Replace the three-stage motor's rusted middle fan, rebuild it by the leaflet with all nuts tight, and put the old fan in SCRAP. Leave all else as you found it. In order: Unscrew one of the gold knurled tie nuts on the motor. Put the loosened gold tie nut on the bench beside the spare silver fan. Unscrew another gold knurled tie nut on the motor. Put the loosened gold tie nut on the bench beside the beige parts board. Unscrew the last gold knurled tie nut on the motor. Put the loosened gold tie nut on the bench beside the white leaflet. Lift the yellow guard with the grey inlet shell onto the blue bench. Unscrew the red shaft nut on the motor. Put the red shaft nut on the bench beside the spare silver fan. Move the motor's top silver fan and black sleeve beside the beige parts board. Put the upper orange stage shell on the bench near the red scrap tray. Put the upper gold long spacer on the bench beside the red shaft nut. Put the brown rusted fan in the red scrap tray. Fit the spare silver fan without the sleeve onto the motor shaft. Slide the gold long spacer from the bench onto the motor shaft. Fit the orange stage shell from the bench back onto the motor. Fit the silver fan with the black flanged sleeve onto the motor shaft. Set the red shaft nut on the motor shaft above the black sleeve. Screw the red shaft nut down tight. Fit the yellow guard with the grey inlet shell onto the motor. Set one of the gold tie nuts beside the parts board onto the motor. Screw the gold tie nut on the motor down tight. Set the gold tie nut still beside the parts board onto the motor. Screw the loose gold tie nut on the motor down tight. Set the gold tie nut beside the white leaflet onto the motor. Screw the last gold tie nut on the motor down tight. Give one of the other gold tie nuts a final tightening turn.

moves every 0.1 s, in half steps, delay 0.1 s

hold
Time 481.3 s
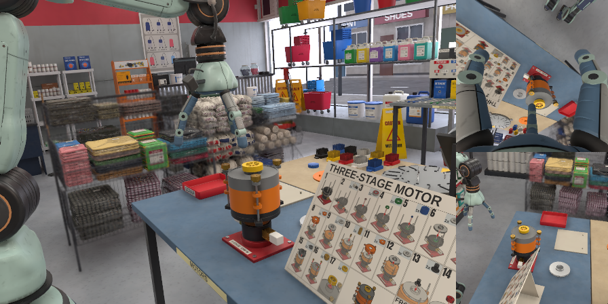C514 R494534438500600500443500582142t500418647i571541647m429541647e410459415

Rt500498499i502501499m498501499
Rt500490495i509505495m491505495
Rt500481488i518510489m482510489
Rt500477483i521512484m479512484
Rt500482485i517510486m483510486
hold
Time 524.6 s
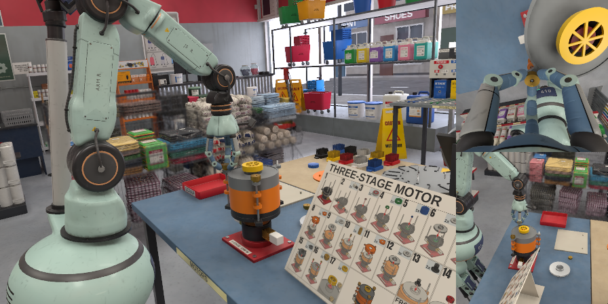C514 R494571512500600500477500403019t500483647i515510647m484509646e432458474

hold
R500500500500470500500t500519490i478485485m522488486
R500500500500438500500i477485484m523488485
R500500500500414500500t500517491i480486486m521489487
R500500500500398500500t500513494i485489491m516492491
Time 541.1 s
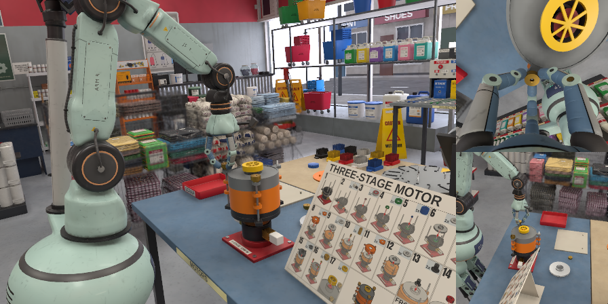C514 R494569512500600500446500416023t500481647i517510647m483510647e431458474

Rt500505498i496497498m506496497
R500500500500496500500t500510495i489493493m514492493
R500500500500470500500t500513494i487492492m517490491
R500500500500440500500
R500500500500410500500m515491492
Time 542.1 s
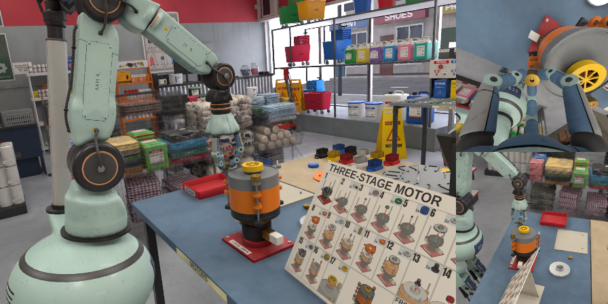C514 R494569512500600500559500419020t500482646i515509646m484509647e432458474

R500498500500384500500
R500500500501382502500
R500498500501382502500
R500498500502380499500
R500500500502380499500
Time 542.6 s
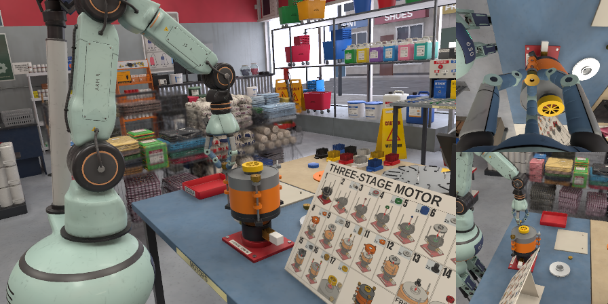C514 R494569512500600500598500517019t500482646i515509646m485509647e432458474

R500498500500382500500
R500498500500382500500
R500498500500380500500
R500498500500382500500
R500500500500382500500
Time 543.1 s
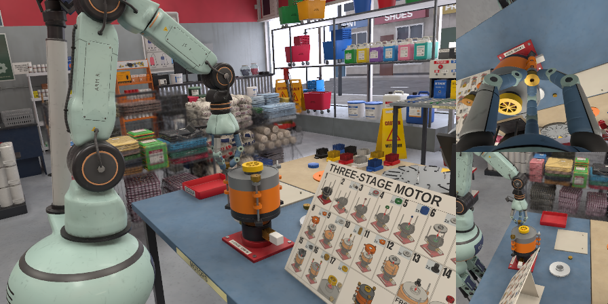C514 R494569512500600500517500599019t500483646i515509646m485509647e431458474

R500500500500382500500
R500498500500382500500
R500498500500380500500
R500498500500382500500
R500498500500382500500i482488488m521489487
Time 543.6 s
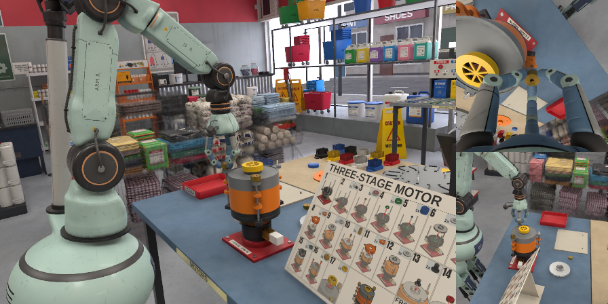C514 R494569511500600500425500566019t500483646i515509646m485509647e432458474

R500500500500386500500t500512495i486490492m516491492
R500500500500402500500t500504499i495497498m506497498
R500498500500430500500t500499500i501501500m499500500
R500500500500488500500t500497500i503502500m497501500
R500500500500544500500t500495499i504502499m496502499
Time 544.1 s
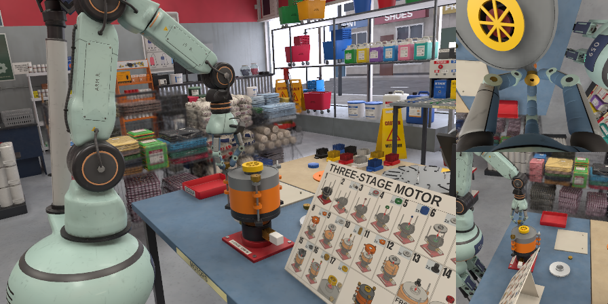C514 R494569512500600500401500489023t500481647i516511647m483509647e432458474

R500500500500586500500t500495500i505502500m495503500
R500500500500608500500t500496500i503501501m496502500
R500500500500618500500m498501500
R500500500500618500500i501500500
R500500500500616500500
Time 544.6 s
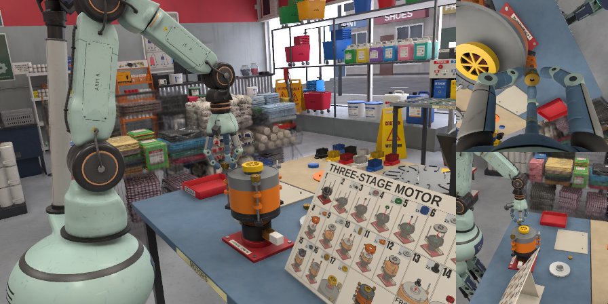C514 R494569512500600500430500571033t500475647i521512647m478512647e431458474

R500500500500618500500
R500500500500620500500
R500500500500618500500
R500500500500618500500
R500500500500620500500
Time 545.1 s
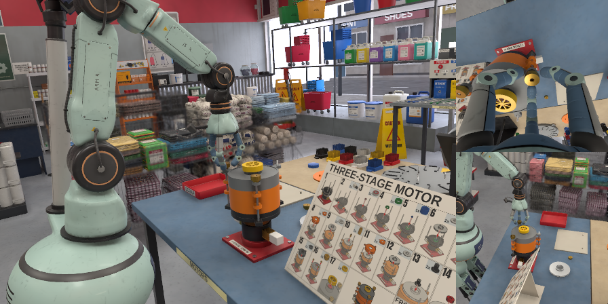C514 R494569512500600500532500595033t500475647i521512646m479512647e431458474

R500500500500620500500
R500500500501616502500
R500500500501616502500
R500500500498620501500
R500500500498618501500
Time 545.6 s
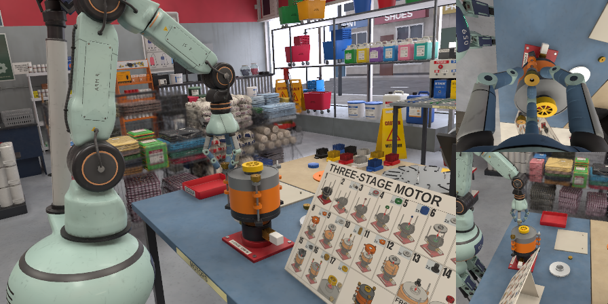C514 R494569512500600500599500512033t500475647i521512646m479512647e431458474

R500500500500620500500
R500500500500618500500
R500500500499620498500
R500500500499620498500
R500500500500618500500
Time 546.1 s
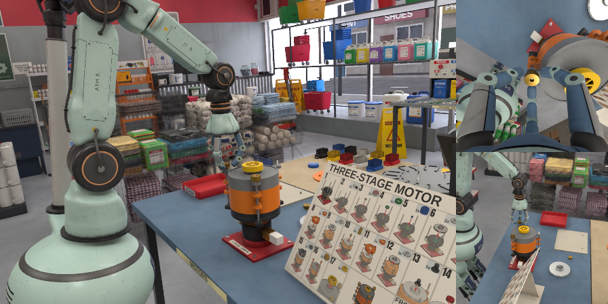C514 R494569512500600500544500410033t500475647i521512646m479512647e431458474

R500500500500616500500
R500500500500614500500t500505500i496498500m505498500
R500500500500598500500
R500500500500570500500t500505500
R500500500500514500500t500505500i496498500m505497500
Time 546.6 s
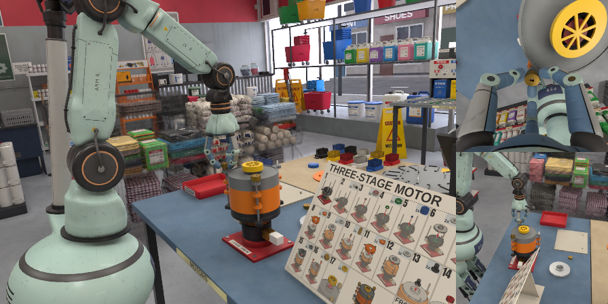C514 R494569512500600500458500409026t500479647i518511646m482510647e431458474

R500500500500456500500t500505500i496498500
R500500500500412500500t500500499i496498500m500499500
R500500500500390500500t500504498i496497498m506497497
R499500498500384500500t500510495i489492493m514493492
R500500500500380500500t500516493i483488489m521490488
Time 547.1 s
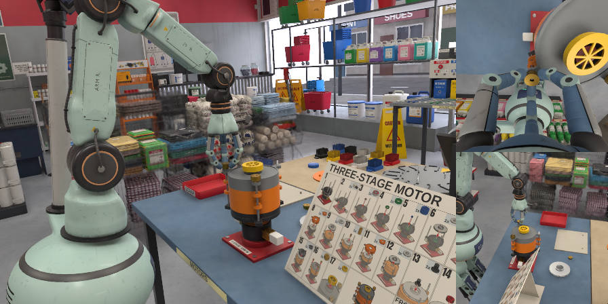C514 R494569511500600500528500404021t500481646i516510646m484508647e431458474

R500500500500380500500t500517491i482488488m522490487
R500498500500382500500t500517492m521490488
R500498500500382500500t500516492
R500498500501380502500
R500498500501382502500
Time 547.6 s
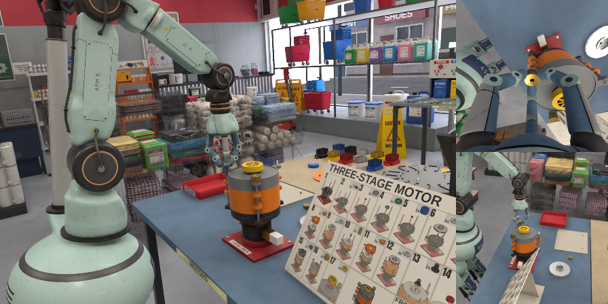C514 R494569512500600500597500474019t500483646i515509646m485509646e431458474

R500498500500384500500
R500498500502384499500
R500498500500382500500
R500498500500382500500
R500498500500380500500
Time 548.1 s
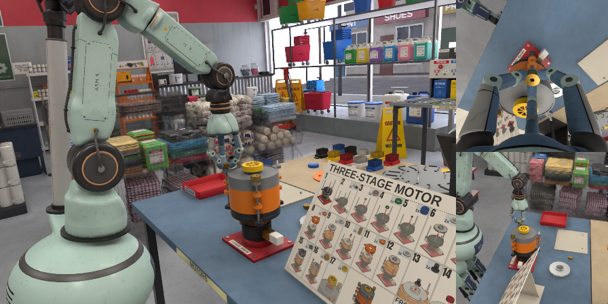C514 R494569511500600500558500582019t500483646i515509646m485509646e431458474

R500498500500382500500
R500498500500382500500
R500498500500382500500
R500498500500382500500
R500498500500382500500
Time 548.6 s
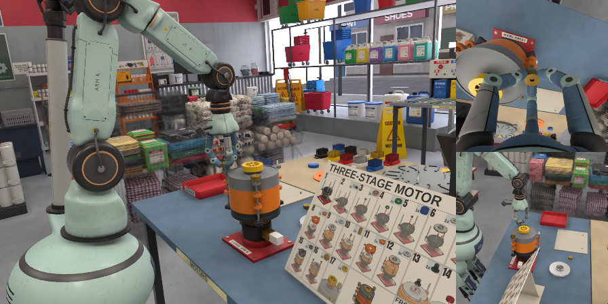C514 R494569511500600500461500592019t500483646i515509646m485509646e431458474

R500498500500382500500
R500500500500380500500
R498498501500386500500
R500496500500402500500
R499494498500424500500
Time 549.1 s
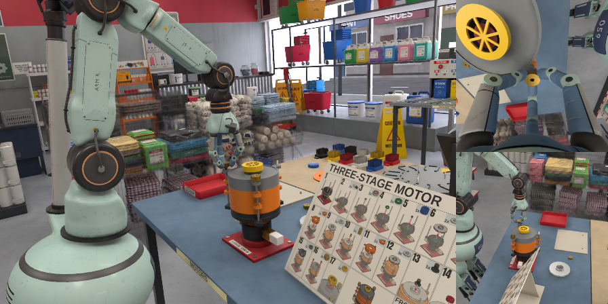C514 R494569512500600500400500501019t500483646i516509646m486509646e431458474

R499496498500458500500
R500498500500486500500i480489488m519488488
Rt500513494i483491491m516490491
Rt500511495i486492492m513491493
R500498500
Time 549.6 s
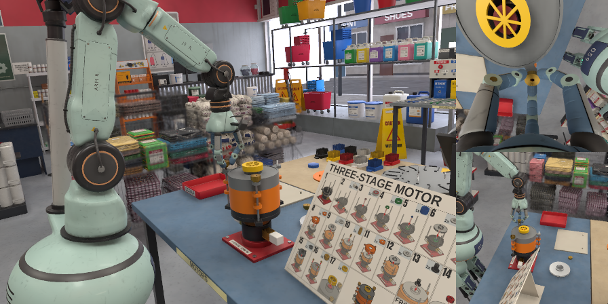C514 R494568512500600500402500481019t500482646i516509646m485509646e431458474

R500488500m513492493
R501476502500502500500
R504470512500510500500
R512472529500524500500
R524482557501546502500
